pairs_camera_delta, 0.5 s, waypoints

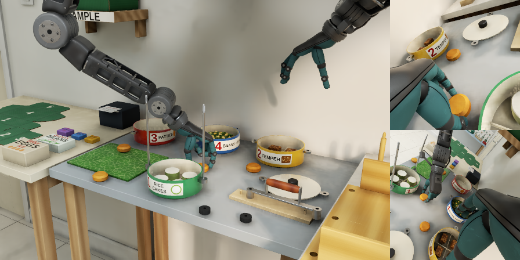R 296 -130 1147, 0 94 33, -85 -17 50, 96, tips 15 -12 123, 21 106 124, 4 106 125, -13 107 122. L 19 104 1271, 5 98 20, -97 9 -21, 25, tips 15 -19 125, 15 -75 125, 7 -43 72, -10 -40 64. Base. Camera 1294, 0 -95 -33

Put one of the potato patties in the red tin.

R: position x=+0 y=+0 z=+0 thumb thumb_x=+0 thumb_y=+0 thumb_z=+0 | L: position x=-38 y=-67 z=+38 rotation rx=-0.2 ry=-19.2 rz=-6.8 grip=-16 thumb thumb_x=+0 thumb_y=-5 thumb_z=-1 index index_x=+1 index_y=+4 index_z=-1 middle middle_x=+0 middle_y=-1 middle_z=-3 ring ring_x=+0 ring_y=-1 ring_z=-3 | base forward=+0 left=+0 turn_left=+0.0
